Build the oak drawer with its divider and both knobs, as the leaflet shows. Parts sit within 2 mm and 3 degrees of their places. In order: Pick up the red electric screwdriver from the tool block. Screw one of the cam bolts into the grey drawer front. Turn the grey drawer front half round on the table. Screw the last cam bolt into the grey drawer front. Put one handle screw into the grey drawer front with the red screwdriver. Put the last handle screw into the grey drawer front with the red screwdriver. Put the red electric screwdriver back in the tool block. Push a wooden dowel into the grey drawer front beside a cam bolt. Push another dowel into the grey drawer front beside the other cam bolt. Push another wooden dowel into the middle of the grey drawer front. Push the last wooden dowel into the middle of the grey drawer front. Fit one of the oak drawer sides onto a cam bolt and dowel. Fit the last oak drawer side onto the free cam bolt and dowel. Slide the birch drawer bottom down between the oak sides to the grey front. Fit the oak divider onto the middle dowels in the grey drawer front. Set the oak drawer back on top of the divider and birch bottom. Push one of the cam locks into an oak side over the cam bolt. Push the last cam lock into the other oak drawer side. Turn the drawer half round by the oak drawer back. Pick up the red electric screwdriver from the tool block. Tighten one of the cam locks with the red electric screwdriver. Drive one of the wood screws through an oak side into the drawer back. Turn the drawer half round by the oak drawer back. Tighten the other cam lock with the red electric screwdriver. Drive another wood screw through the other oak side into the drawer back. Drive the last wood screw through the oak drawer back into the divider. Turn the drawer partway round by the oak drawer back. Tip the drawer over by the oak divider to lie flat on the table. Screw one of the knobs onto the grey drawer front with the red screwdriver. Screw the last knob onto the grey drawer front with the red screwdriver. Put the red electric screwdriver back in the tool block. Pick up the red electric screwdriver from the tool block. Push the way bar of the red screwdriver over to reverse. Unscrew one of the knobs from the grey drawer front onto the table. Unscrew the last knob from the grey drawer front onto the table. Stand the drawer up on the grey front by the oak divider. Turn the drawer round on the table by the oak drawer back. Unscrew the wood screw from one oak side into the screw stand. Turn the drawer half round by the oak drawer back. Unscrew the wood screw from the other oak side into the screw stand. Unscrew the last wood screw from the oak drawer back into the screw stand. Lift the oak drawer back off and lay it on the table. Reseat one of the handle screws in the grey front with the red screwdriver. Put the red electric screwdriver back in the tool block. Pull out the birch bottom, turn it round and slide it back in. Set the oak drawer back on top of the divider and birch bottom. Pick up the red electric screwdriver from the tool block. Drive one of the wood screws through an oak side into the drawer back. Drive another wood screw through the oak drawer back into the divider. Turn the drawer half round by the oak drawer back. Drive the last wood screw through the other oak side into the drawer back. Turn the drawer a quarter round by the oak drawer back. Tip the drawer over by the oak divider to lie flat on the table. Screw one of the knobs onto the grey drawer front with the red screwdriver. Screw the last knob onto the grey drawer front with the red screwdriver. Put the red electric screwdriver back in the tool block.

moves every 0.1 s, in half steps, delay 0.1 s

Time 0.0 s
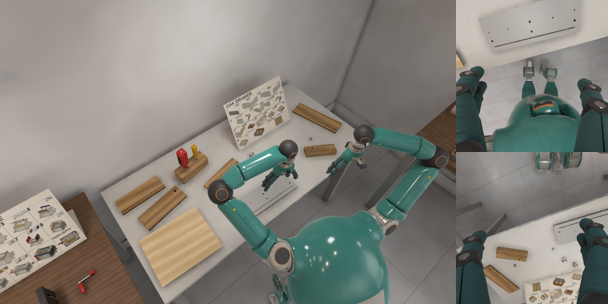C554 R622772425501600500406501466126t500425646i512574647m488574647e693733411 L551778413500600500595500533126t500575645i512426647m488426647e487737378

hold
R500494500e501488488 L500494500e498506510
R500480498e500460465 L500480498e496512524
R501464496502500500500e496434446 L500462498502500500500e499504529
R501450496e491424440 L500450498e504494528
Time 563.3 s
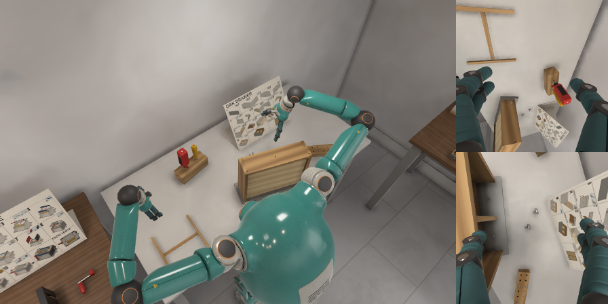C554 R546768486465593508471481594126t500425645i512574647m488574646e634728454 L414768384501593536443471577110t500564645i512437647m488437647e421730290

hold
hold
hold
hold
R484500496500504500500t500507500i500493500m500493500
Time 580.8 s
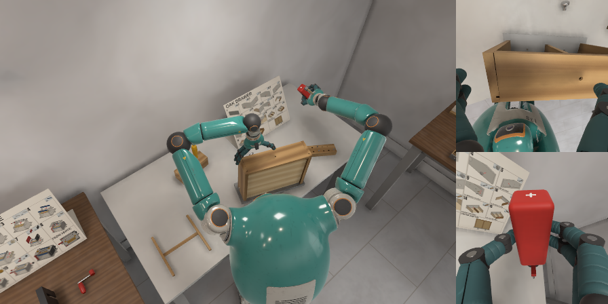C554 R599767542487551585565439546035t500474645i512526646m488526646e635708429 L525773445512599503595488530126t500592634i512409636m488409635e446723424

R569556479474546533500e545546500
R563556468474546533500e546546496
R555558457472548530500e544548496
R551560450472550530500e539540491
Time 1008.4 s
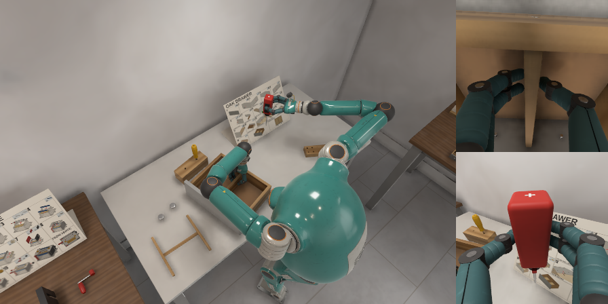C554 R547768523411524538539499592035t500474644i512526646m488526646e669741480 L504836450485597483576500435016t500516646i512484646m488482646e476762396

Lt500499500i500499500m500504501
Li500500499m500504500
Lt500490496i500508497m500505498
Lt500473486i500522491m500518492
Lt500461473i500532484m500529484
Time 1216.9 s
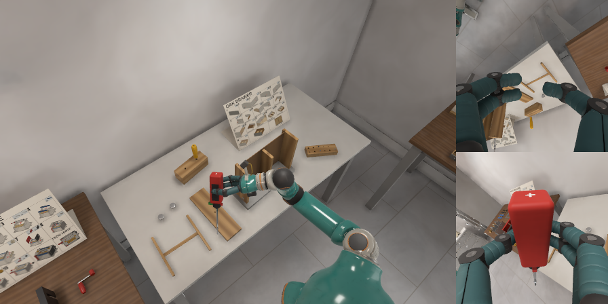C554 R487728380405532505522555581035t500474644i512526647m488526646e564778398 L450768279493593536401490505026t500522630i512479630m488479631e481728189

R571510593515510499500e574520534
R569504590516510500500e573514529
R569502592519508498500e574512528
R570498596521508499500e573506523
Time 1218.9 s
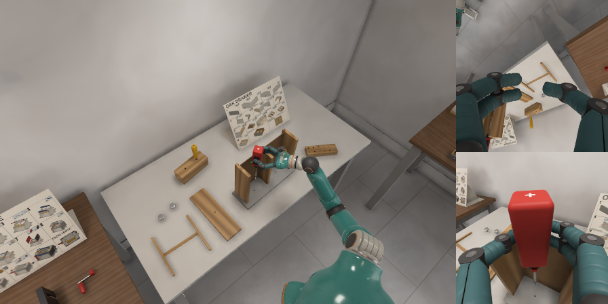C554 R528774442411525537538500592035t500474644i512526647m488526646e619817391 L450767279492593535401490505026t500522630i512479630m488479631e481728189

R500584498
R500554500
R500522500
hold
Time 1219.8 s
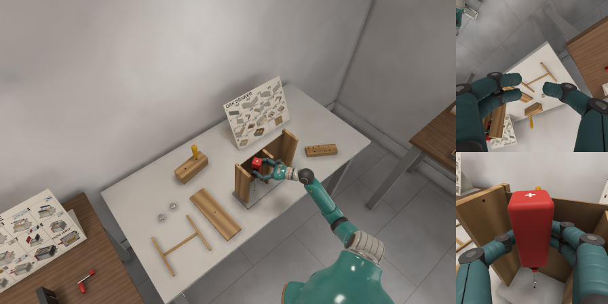C554 R528794442411525537538500592035t500474644i512526647m488526646e623826380 L450768279492593535401490505026t500522630i512479630m488479631e481728189

R499514498
R499518498
R499518498
Rt500541478m500462480
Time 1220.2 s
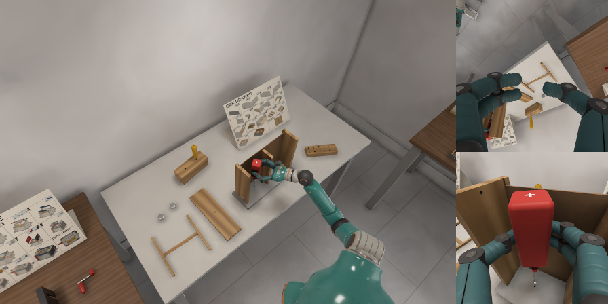C554 R528797442411526537538500592035t500474644i512526647m488526646e624827379 L450768279492593535401490505026t500522630i512479630m488479631e481728189

R500502498
hold
hold
hold
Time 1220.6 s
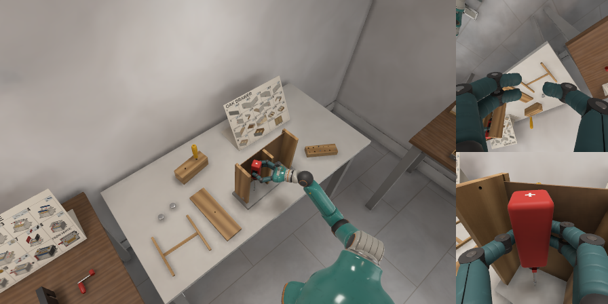C554 R527798442411525537538500592035t500474644i512526647m488526646e624828378 L450768279492593535401490505026t500522630i512479630m488479631e481728189

R500502500
R500506500
R500508500
R500508498
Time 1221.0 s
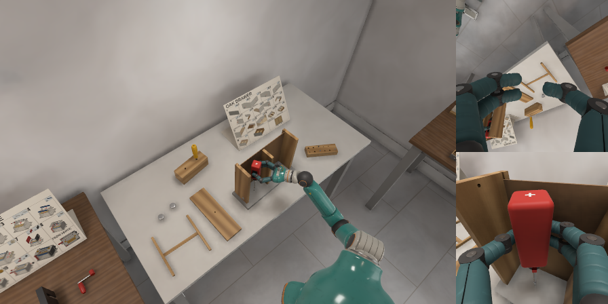C554 R527799442411526537538500592035t500474644i512526647m488526646e624828378 L450768279492593535401490505026t500522630i512479630m488479631e481728189

R500508498
R500510500
R500498500
hold
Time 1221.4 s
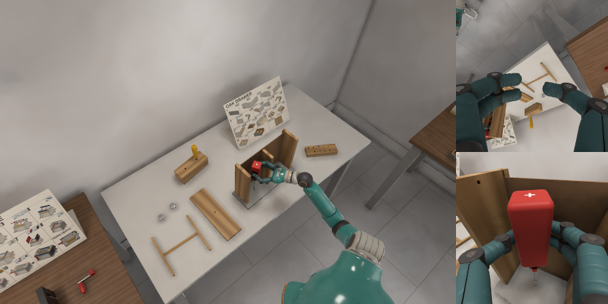C554 R527800442411525537538499592035t500474644i512526646m488526646e625828377 L450768278492593536401490505026t500522630i512479630m488479631e481728189

hold
hold
hold
hold
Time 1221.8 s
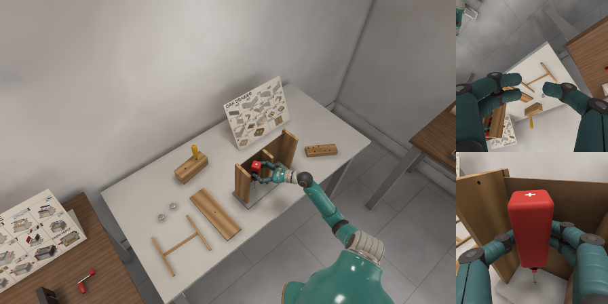C554 R527800441411526537538500592035t500474644i512526647m488526646e625828378 L450768279492593535401490505026t500522630i512479630m488479631e481728189

R500492502
R499486504
hold
hold
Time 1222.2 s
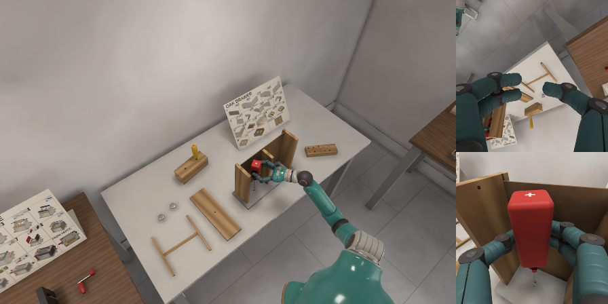C554 R527798442411525537538500592035t500474644i512526647m488526646e624827378 L450767279492593535401490505026t500522630i512479630m488479631e481728189

hold
R500500498
hold
R499500498
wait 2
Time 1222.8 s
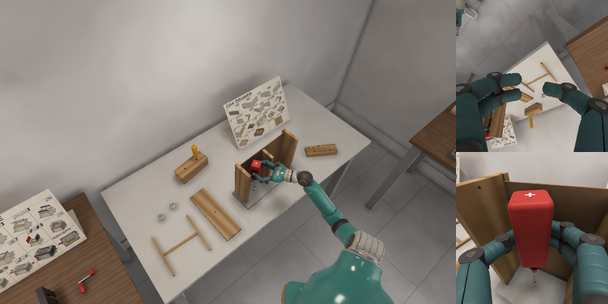C554 R527798442411526537538500592035t500474644i512526647m488526646e624827378 L450767279492593535401490505026t500522630i512479630m488479631e481728189

hold
R502500500
R502504500
R500508500
R500510500
R500510500
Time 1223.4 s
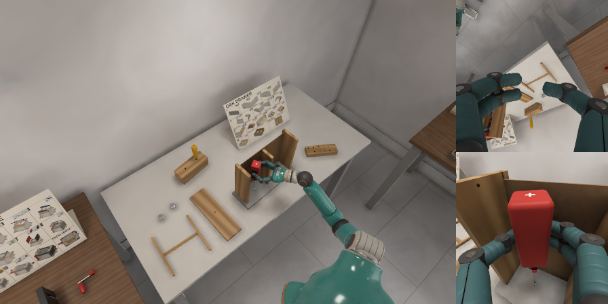C554 R527799442411526537538500592035t500474644i512526647m488526646e624828378 L450768279492593535401490505026t500522630i512479630m488479631e481728189

R500510498
R500510498
R500508500
R500506500
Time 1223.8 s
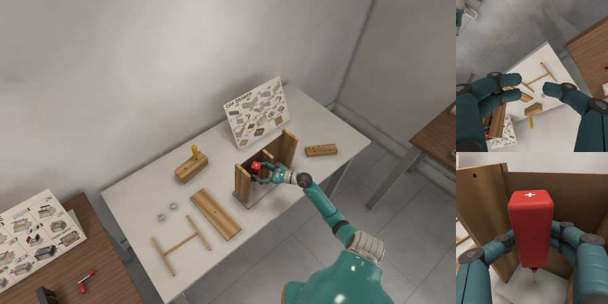C554 R527802442411526537538500592035t500474644i512526647m488526646e625828377 L450768279492593535401490505026t500522630i512479630m488479631e481728189

hold
hold
hold
hold
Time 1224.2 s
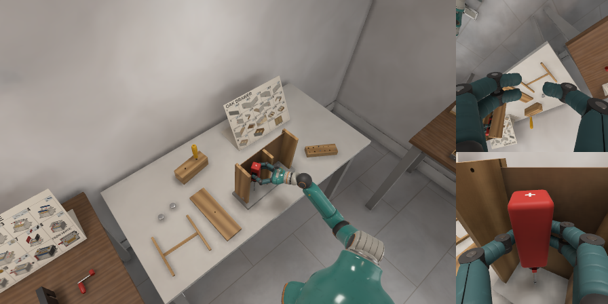C554 R527803442411525537538500592035t500474644i512526647m488526646e625829376 L450768279492593535401490505026t500522630i512479630m488479631e481728189

R502498499
R505496495
R506496493
R506496493
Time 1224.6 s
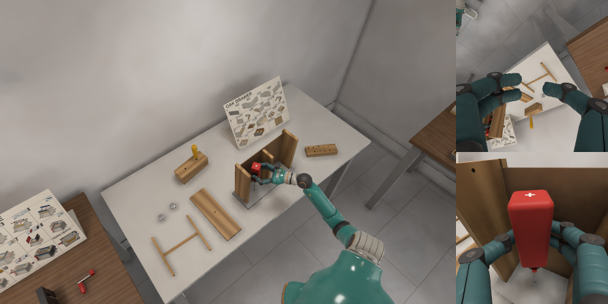C554 R527803442411525537538500592035t500474644i512526647m488526646e626829376 L450768279492593535401490505026t500522630i512479630m488479631e481728189

R506496493
R506494493
R508482492
R509468490
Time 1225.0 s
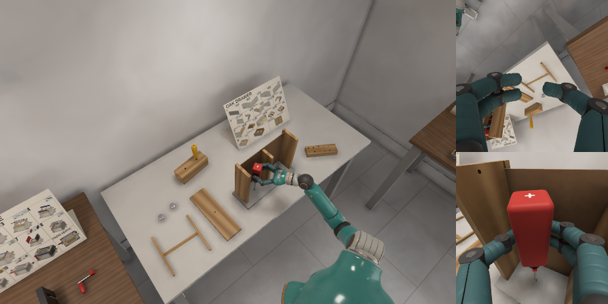C554 R529802440411525537538500592035t500474644i512526646m488526646e627829375 L450768279492593535401490505026t500522630i512479630m488479631e481728189

R509458490e495492513
R509454490
R506468493
hold
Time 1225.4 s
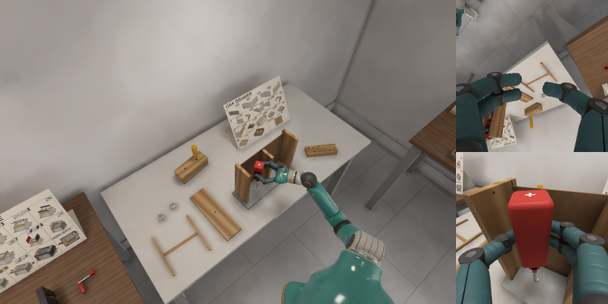C554 R531794438411525537538500592035t500474644i512526647m488526646e626827378 L450767279492593535401490505026t500522630i512479630m488479631e481728189

hold
hold
hold
Lt500488503i500502505m500502505
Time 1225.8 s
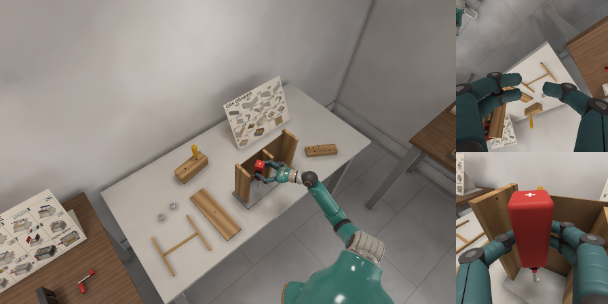C554 R531793438411526537538500592035t500474644i512526647m488526646e626827379 L450768279492593535401490505026t500522630i512479630m488479631e481728189

Lt500473510i500506516m500506516
Lt500457508i500510522m500510522
Lt500450496i500510518m500511517
Lt500461489m500509508
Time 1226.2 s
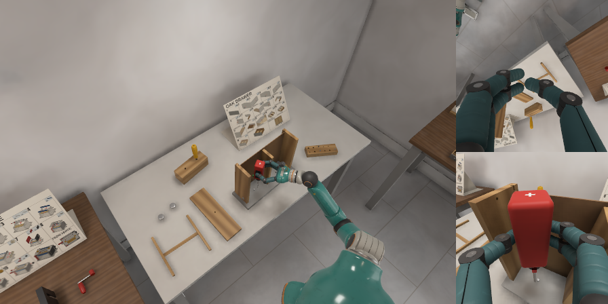C554 R531793438411526537538500592035t500474644i512526647m488526646e626827379 L450768279492593535401490505000t500491642i512482651m488482651e481728189

Lt500475488i500507502m500507502
Li500509499m500510499
Lt500490493i500515495m500515496
Lt500499496i500518484m500518484
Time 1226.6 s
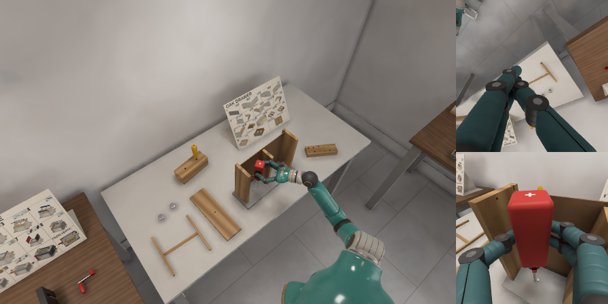C554 R531793438411526537538500592035t500474644i512526647m488526646e626827379 L450768279492593535401490505000t500477643i512476657m488477657e481728189

Lt500511501i500516466m500515466
Lt500521502i500508457m500511457
Lt500521503i500503467m500503464
Lm500499478
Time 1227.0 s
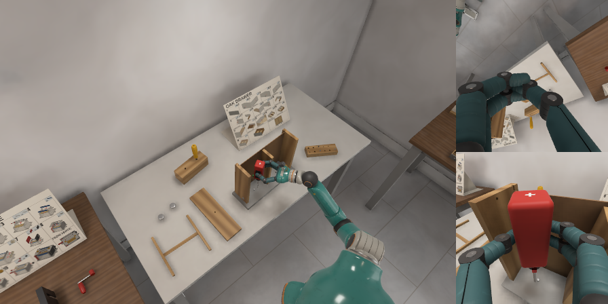C554 R531793438411526537538500592035t500474644i512526647m488526646e626827379 L450768279492593535401490505000t500477633i512488628m488488628e481728189

Lt500523513i500502484m500501485
Li500501487m500501488
R502498499 L501500502t500525518
R508494492 L505502514503500497500m500501489
R517486479 L511506531508502494500t500526519
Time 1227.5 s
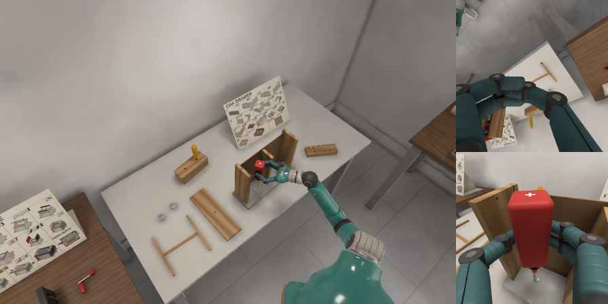C554 R531793438411526537538500592035t500474644i512526647m488526646e627827379 L450768279492593535401490505000t500474624i512484621m488485621e481728190

R534476461 L520510562515502489500t500527520i500502489
R544466445 L529514587522504487500i500501489m500501490
R530462433500494500500e523500491 L534516600524504483500t500527520
R507462428500486500500e506498501 L535518605524504483500m500500489
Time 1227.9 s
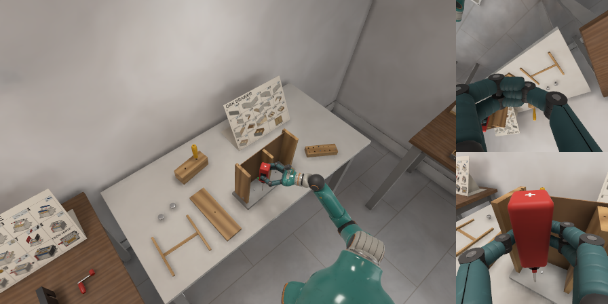C554 R537788430411526537538500592035t500474644i512526647m488526646e632827376 L454770292500589545400497506000t500474623i512484621m488484620e478725195

R473464424500478500500 L535518607526504484500t500528521i500500489
R448464422500472500500 L535520607527504482500t500528521
R436464421500470502500 L535518607527504482500t500529521i500500489m500500490e470492565
R434466421500468502500 L536518611529506482500i500500489m500499490e469498573
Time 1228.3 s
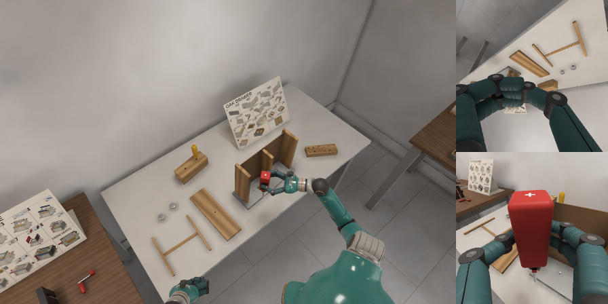C554 R533781413406526524524500597035t500474644i512526647m488526646e630825380 L462773315513579560401508510000t500474623i512483620m488484620e472721207

R434466421500468502500 L536518611529506482500
R432466420500468500500e434480536 L536520609527504482500
R432464420502468500500e427478532 L535518607527504482500t500529522i500499489m500499490
R434466421500468500500e424476525 L535518607527504482500t500529521
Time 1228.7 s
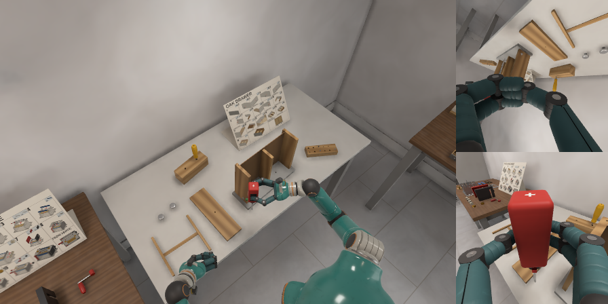C554 R521775398403525505505500600035t500474644i512526647m488526646e617821388 L470777336524566571403518516000t500474622i512483620m488483620e465723223

R439468426500470500500e428476520 L533518604526504484500t500529522
R444470431500472502500 L533516596524504485500t500529522m500499490
R458480449500480502500 L526514572519502488500
R474486469500488500500 L516508545514500493500t500530523
